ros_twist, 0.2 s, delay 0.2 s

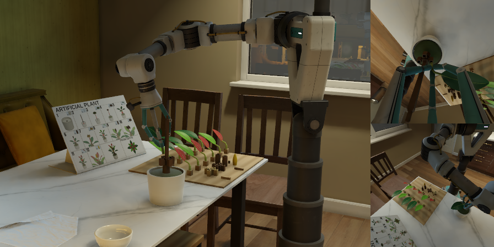R 501 -109 207, -24 -5 -97, -6 -100 7, 4, tips 0 -8 199, 7 4 199, -7 5 199. Base. Camera 657 1736 698, -13 -97 -22, -99 13 1

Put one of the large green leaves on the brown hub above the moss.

twist: {linear: {x: -0.012, y: 0.012, z: -0.017}, angular: {x: -0.14, y: -0.15, z: 0.13}}
gripper: {position: 0.000}
thumb: {thumb_x: 0.000, thumb_y: 0.000, thumb_z: 0.000}
index: {index_x: 0.000, index_y: 0.000, index_z: 0.000}
middle: {middle_x: 0.000, middle_y: 0.000, middle_z: 0.000}
cmd_vel: {linear: {x: 0.000, y: 0.000}, angular: {z: 0.00}}
